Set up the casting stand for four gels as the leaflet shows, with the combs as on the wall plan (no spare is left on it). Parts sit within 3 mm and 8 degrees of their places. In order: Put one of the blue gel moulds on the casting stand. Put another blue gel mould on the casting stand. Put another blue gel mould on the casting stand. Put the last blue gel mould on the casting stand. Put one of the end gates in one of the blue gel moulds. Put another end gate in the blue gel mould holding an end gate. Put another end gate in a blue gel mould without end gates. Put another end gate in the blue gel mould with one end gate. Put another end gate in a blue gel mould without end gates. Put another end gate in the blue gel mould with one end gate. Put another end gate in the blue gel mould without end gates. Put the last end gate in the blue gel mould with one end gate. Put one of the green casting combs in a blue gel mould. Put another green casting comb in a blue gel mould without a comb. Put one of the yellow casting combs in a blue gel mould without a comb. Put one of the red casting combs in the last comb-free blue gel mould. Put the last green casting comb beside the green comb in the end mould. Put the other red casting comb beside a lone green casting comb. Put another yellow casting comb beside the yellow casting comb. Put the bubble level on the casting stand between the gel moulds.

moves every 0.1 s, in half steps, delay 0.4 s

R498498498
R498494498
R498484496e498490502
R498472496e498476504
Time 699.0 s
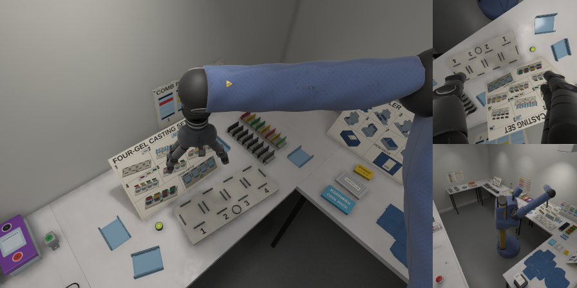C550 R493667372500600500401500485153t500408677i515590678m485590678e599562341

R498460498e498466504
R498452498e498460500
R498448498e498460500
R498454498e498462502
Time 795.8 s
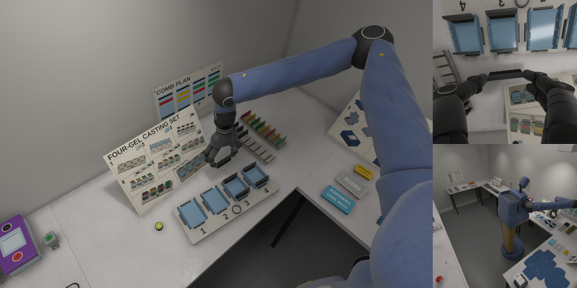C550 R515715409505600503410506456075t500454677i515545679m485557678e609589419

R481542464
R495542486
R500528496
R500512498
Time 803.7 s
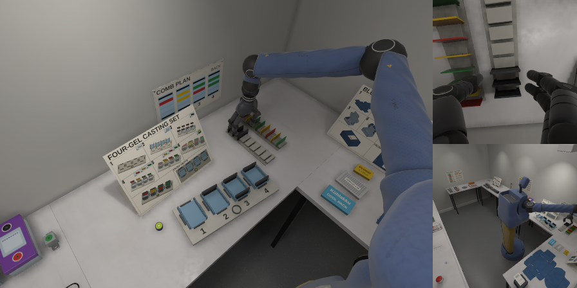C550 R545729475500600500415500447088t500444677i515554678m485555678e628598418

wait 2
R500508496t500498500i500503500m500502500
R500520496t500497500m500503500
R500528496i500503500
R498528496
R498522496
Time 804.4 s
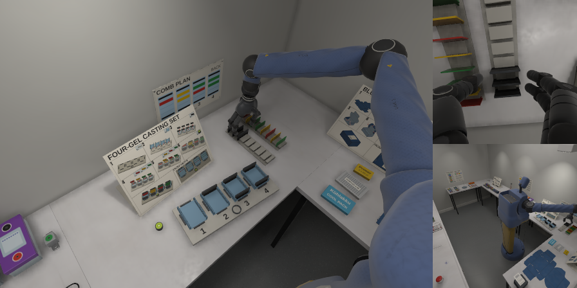C550 R545730475500600500415500447089t500443677i515555678m485555678e628598418

R500514498
R500506496
hold
hold
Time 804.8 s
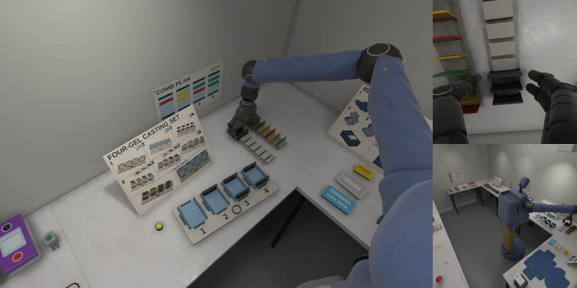C550 R545736475500600500415500447094t500441677i515557678m485557678e627602419

hold
Rt500513500i500487500
hold
Ri500488500
Rt500504499i500490500
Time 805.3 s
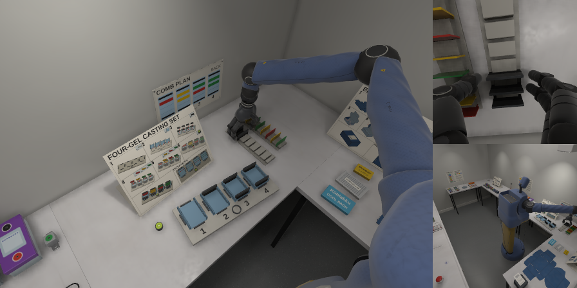C550 R545737475500600500415500447094t500441677i515557678m485557678e627603419

Rt500503499i500490500
Rt500505498i500489499
Rt500508498i500488498
Rt500510498i500487498
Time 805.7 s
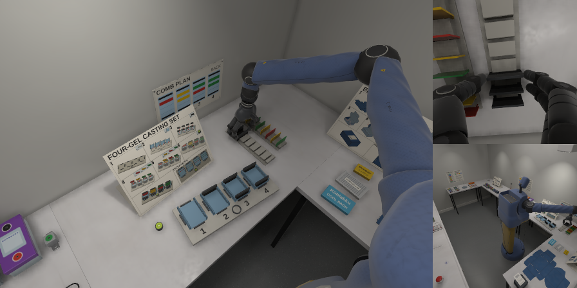C550 R545737475500600500415500447077t500452677i515546678m485557678e627603419

Rt500512499
Rt500514500
hold
hold
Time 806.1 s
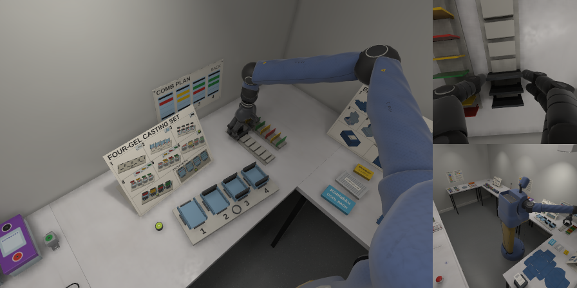C550 R545737475500600500415500447076t500452676i515543678m485557678e627603419

R500474498
R500448496e498476498
R497420490e504460494
R492402477500500498500e509458493
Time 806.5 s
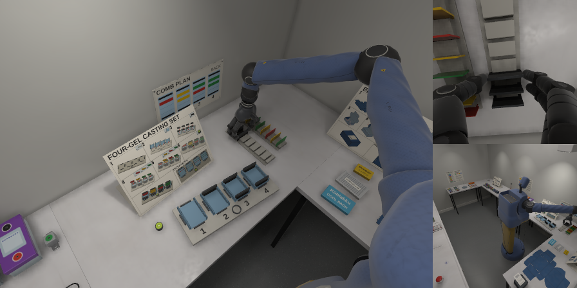C550 R545737475500600500415500447074t500455677i515545679m485557678e627603419

R484418445500502498500e511466493
R475448412500504498500e513476493
R470476391500504496500e506488496
R467490385498504496500e494500502
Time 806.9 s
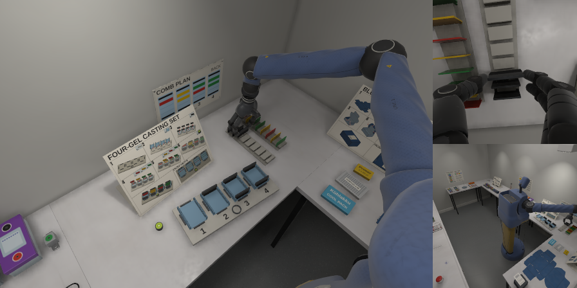C550 R545722473500600501415500447074t500455677i515546679m485557678e630594417

R465498383498504498500e488504503
R465500385500504498500e488502503
R467498383498504498500e478500504
R467496383498504498500e471500506
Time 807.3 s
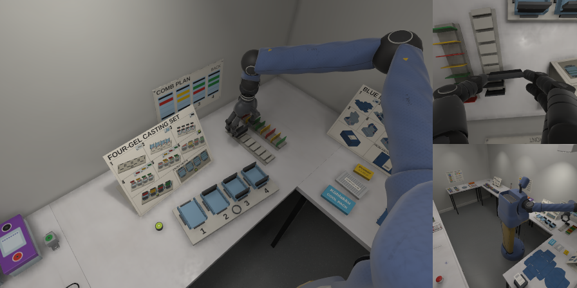C550 R539715454501600502414502449074t500455677i515546679m485557678e632590416

R465498385498504498500e465502507
R465500385498504498500e459500507
R467498383498506498500
R467496383500504498500
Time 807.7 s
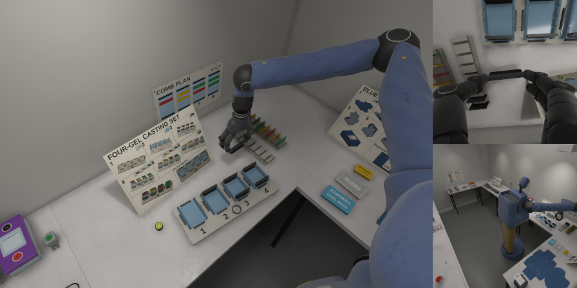C550 R531715426503600502412504453074t500455677i515546679m485557678e628589416

R467498385500504498500
R467498385498504498500e433502507
R467502389498504498500e425500504
R470510397e424508502
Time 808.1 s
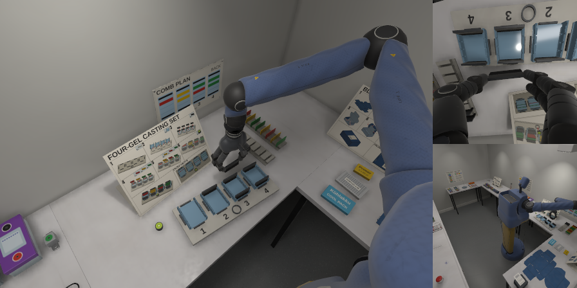C550 R524715400505600503411506456074t500455677i515546679m485557678e616588418

R480528426498502500500e442526501
R489542459498502500500
R497542482
R498530496
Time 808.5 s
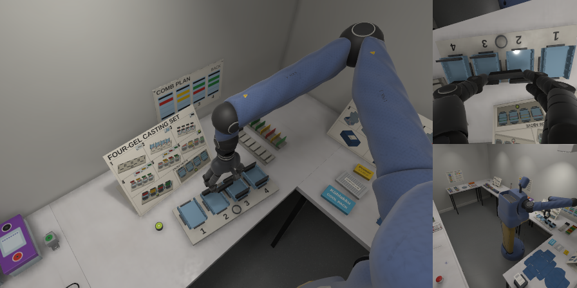C550 R517717376507600503409507458074t500455677i515546679m485557678e598588419

R500514498
hold
hold
hold
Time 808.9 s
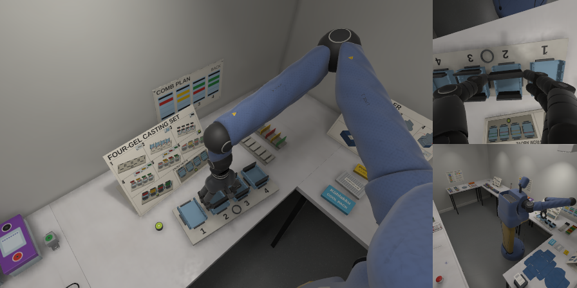C550 R515725371507600502409507459074t500455677i515546679m485557678e592595420

R500500496502500500500
R500504496502502500500
R500504496
R500504496
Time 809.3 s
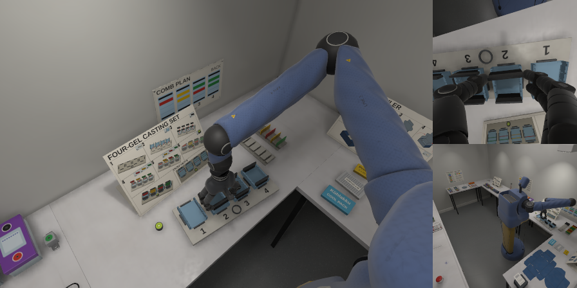C550 R515726371507600502409507459074t500455677i515546679m485557678e592595420

R498504496
R496502494
R498502496500500502500
R500502498
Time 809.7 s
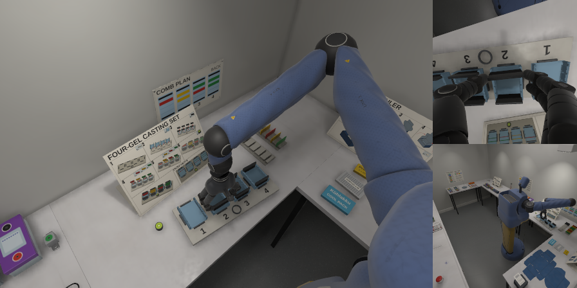C550 R516727371507600503409507460074t500455677i515546679m485557678e592596420

R502506500498500506500
R502508500495500508500
R504508500495500508500
R504508498496500506500
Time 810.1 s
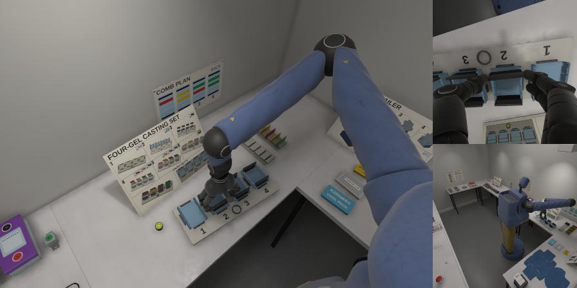C550 R515729371506600502409507460074t500455677i515546679m485557678e592597420

R502508498
R500508498
R498508496
R498508496e500506500
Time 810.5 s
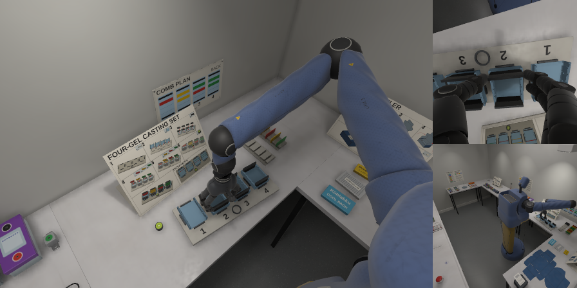C550 R516731371501600499409501460074t500455677i515546679m485557678e600601421

R500504498e504502500
Re506502500
hold
hold
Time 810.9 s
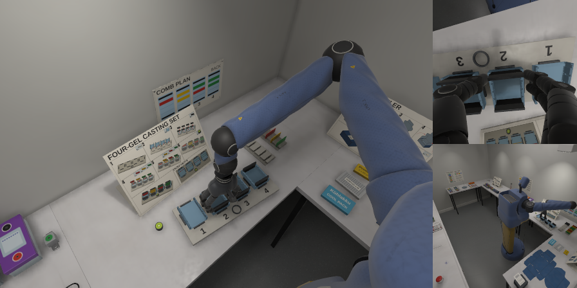C550 R516733371501600498409500460074t500455677i515546679m485557678e599602421

hold
hold
Rt500499500i500495500
Rt500499500i500499500
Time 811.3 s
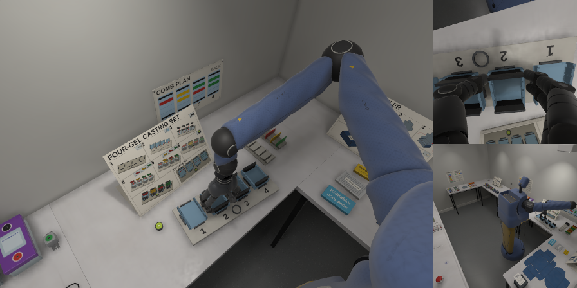C550 R516734371501600499408500460074t500455677i515546679m485557678e599602421

Ri500501500m500501500
Rt500499500i500503500m500503500
Rt500498500i500504500m500504500
Rt500494500i500507500m500506500
